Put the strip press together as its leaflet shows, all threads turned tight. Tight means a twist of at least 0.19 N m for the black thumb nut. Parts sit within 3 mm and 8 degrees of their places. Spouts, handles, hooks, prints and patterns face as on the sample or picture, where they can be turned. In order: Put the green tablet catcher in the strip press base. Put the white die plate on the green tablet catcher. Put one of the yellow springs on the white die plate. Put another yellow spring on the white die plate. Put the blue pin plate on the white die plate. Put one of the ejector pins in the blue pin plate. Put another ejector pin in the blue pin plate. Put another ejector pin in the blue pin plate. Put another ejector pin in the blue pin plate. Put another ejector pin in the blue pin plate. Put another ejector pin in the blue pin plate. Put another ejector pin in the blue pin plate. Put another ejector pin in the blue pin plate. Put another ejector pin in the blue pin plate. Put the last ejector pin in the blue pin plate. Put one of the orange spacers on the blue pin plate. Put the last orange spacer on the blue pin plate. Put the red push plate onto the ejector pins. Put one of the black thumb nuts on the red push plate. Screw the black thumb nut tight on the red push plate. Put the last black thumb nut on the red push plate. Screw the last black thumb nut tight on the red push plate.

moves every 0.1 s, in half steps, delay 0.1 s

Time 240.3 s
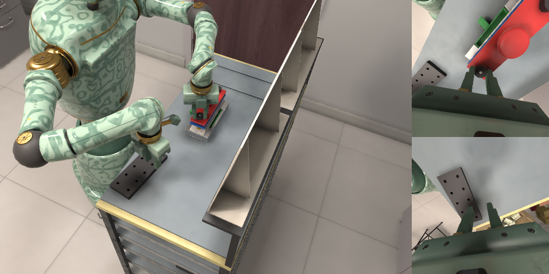C551 R469713398500600500577500437030e401671376 L502715448499600499599501485025e501666521

L499504506500616500500
L501504504500616500500
L501504504500614500500
L501504504500614500500
L501506504500616500500
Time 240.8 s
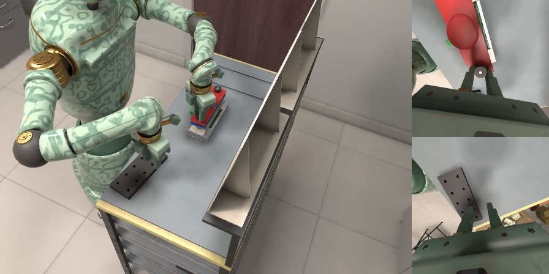C551 R469713398500600500577500437030e401671376 L502715448499600498535499406025e501674520

L500506503500616500500
L501506502500614500500
L501506502500614500500
L500506500500616500500e492524496
L500506500498614501500e496514498
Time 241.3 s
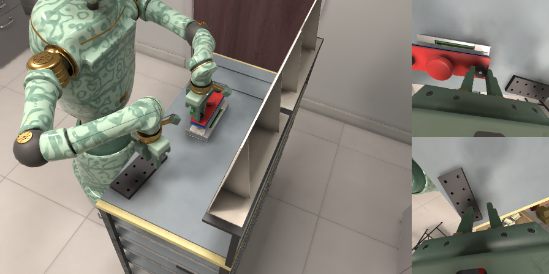C551 R469713398500600500577500437030e401671376 L502714448499600499436498424025e499681518

L500506500498614501500e499506498
L499506498498616501500e500504500
L499506498498616501500e499508498
L498506497498616501500e499510498
L496506498498612501500
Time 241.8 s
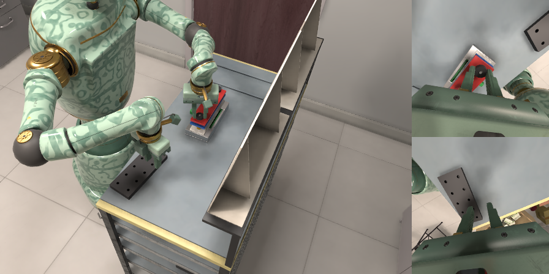C551 R469713398500600500577500437030e401671376 L503714449500600499402500519025e499682518

L496506498498592501500
L493506497500566503500
L493506497500536503500
L493506497500514503500
hold
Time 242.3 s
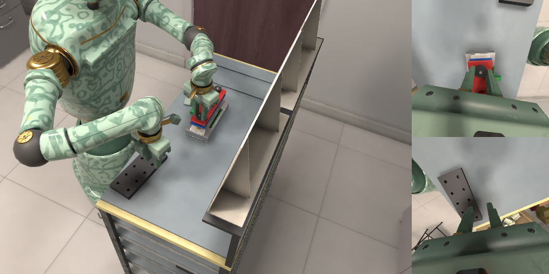C551 R469713398500600500577500437030e401671376 L503714449500600499424501565025e498685516

hold
L499500498500500500500
hold
hold
hold
L500500500
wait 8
L497502500500476503511
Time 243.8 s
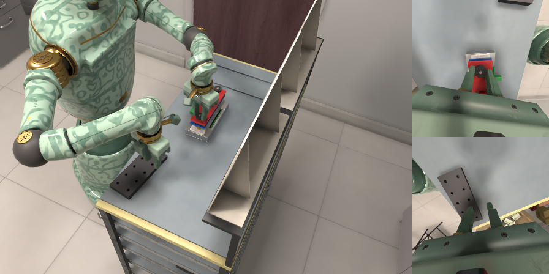C551 R469713398500600500577500437030e401671376 L503714449500600499424501565025e498685517

L494506499500448503500
L494506499500418503500
L496506498501396502500
L496506498501384502500
L499504498500382500500
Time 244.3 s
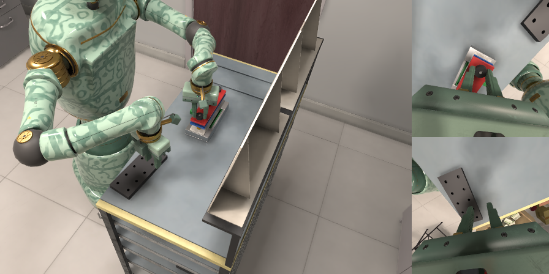C551 R469713398500600500577500437030e401671376 L502715449499600498400499492034e500679519

L499502498500382500500
L498498501500384500500
L500498503500384500500
L501498502500384500500
L500496500500384500500
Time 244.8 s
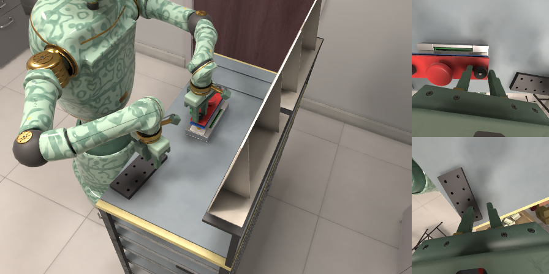C551 R469713398500600500577500437030e401671376 L502716448499600498461498408036e501670521

L500496500500384500500
L500498500500386500500
L500498500500384500500
L498498501500384500500
L498498501498384501500
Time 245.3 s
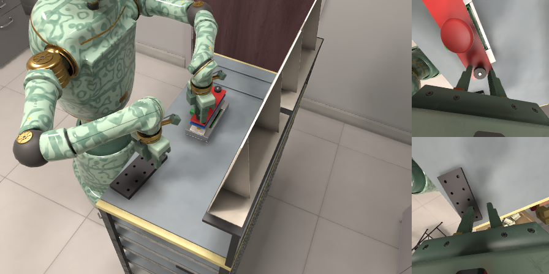C551 R469713398500600500577500437030e401671376 L502715448499600499564499423036e500661521

L500498500498384501500
L501496502501384502500
L498496501501386502500
L498498501500384500500e485462496
L500498500500382500500
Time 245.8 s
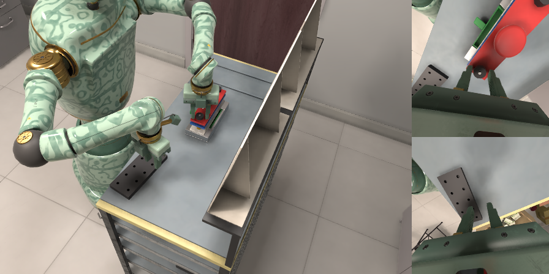C551 R469713398500600500577500437030e401671376 L502715448499600499598501521036e497652521

L500498500498384501500e492482499
L500498500498384501500e500496503
L500500503500388503500e502502499
L498500501501410502500e502506499
L500498500500434500484e505508504
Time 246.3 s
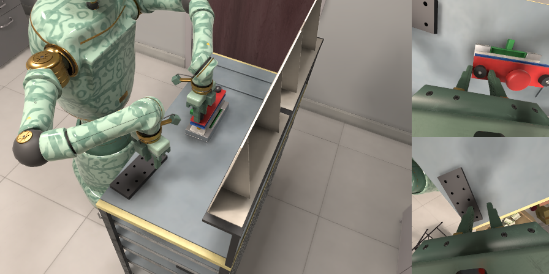C551 R469713398500600500577500437030e401671376 L502715448498600499534502594036e496650520

L498498501500464500500
hold
hold
L498498501500504500492
L498498501500524500500
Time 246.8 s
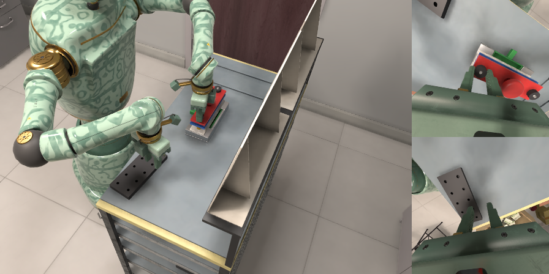C551 R469713398500600500577500437030e401671376 L503716448499600499519502598026e497651520

L498498501500550500500
L498498501500582500500
L497500502500606500500
L498500504499614498500
L498500504499614498500
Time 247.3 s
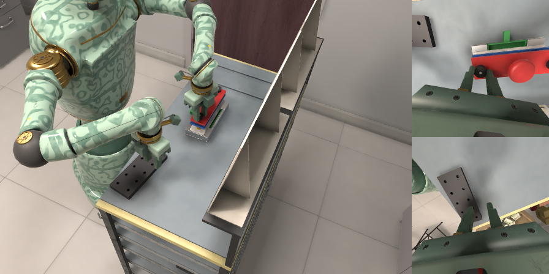C551 R469713398500600500577500437030e401671376 L502715448499600498583502556026e500658521

L498500504500616500500
L498502504502618499500
L499502506502618499500
L499502506500616500500
L501502504500616500500
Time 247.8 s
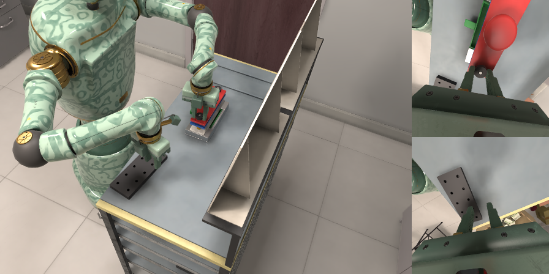C551 R469713398500600500577500437030e401671376 L502715448498600498588501452026e501667521

L501502504499616498500
L501504504499618498500
L501504504499618498500
L502504503499616498500
L501504502499616498500
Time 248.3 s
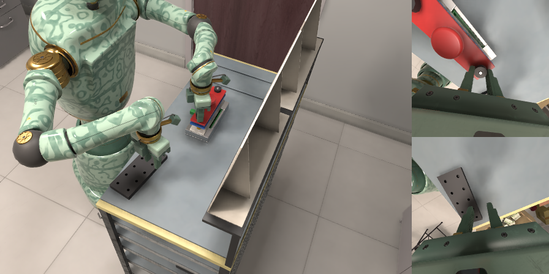C551 R469713398500600500577500437030e401671376 L502715448498600499497499400026e501676519

L501504502499616498500
L501504502498618501500
L500504500498616501500e494524495
L500504500497616500500e499512498
L499504498498616501500e500506503
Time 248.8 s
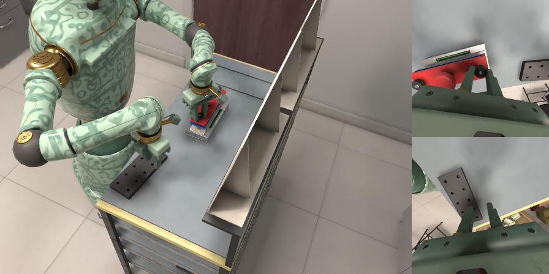C551 R469713398500600500577500437030e401671376 L502715449499600499410499456026e499682518

L499504498498616501500e499508498
L499504498498618501500e499508498
L496504498498614501500
L496504498498592501500
L494504499498566501500
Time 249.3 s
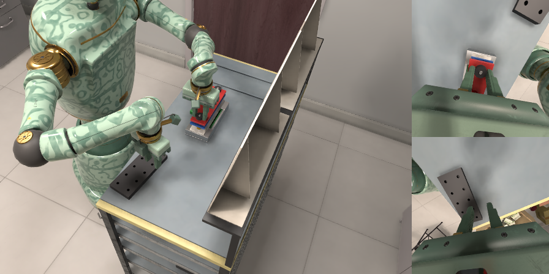C551 R469713398500600500577500437030e401671376 L503715449499600499415500553026e498684517

L493504497498538501500
hold
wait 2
L500498500500500500500
hold
hold
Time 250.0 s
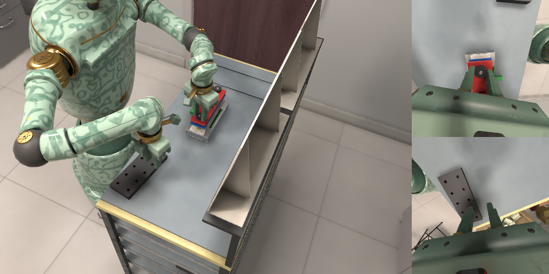C551 R469713398500600500577500437030e401671376 L503715449499600499426500567026e498686517

hold
L500500500500500500500
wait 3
L497502500500472500510
L494504499500444500500
L494504499500416500500
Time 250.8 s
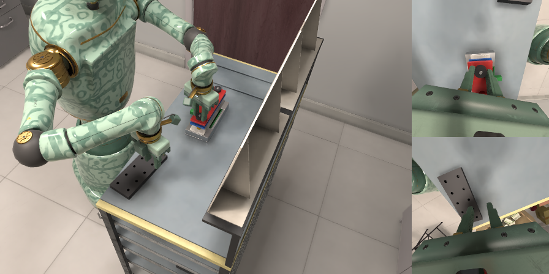C551 R469713398500600500577500437030e401671376 L503715448499600499418500557036e498684517

L497500500500396500500
L498498501500386500500
L501498502500384500500
L500498500500384500500
L500498500500384500500
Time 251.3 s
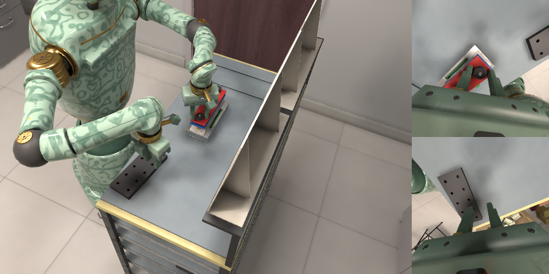C551 R469713398500600500577500437030e401671376 L503716448499600499408499462036e501676519

L498496501500384500500
L501496502500384500500
L501498502500384500500
L500498500500384500500
L498498501500384500500
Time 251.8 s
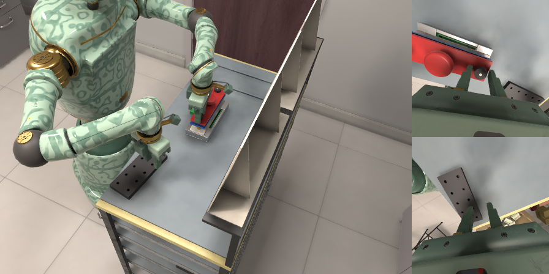C551 R469713398500600500577500437030e401671376 L503716448499600499491499400036e501667521

L498498501500384500500
L498496501500384500500
L500496500500384500500
L500498500500384500500
L500498500498384501500
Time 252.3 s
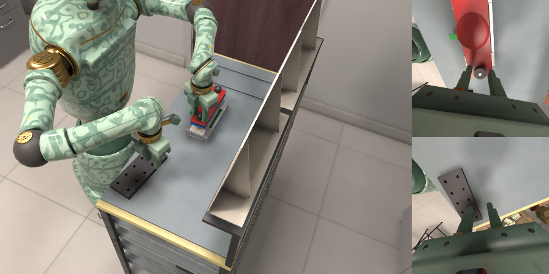C551 R469713398500600500577500437030e401671376 L502716448499600499584500446036e500658521

L500498500498384501500
L498496501501384502500e483462497
L498496501501384502500
L500498500500384500500e493486497
L498500501500384500500e499498498
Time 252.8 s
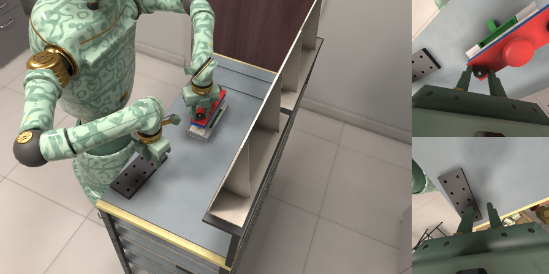C551 R469713398500600500577500437030e401671376 L502715448499600499587502550036e497650520

L501498502500388500500e502502503
L498496501498410501500
L498500501498434501484e504506499
L500498500500464500500
L498500501500488500500
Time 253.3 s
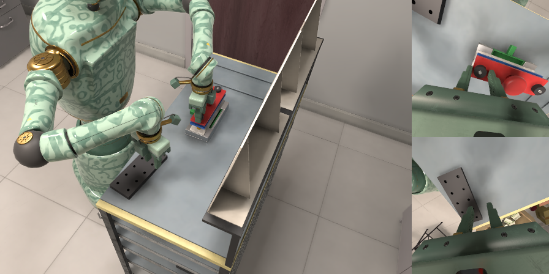C551 R469713398500600500577500437030e401671376 L502715448499600498522502597026e497651521

hold
L498500501500504500500
L498502501500526500492
L498502501500552500500
L498502501500582500500
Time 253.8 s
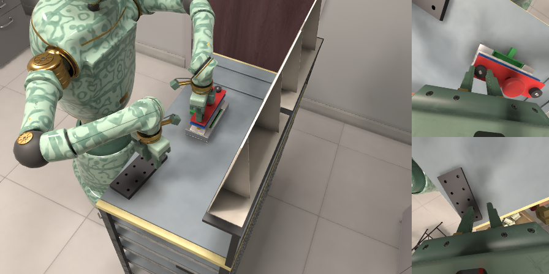C551 R469713398500600500577500437030e401671376 L502715448499600498533502595026e498652521

L498502501500606500500
L500502503500616500500
L500504503500618500500
L500504503500620500500
L500504503500620500500
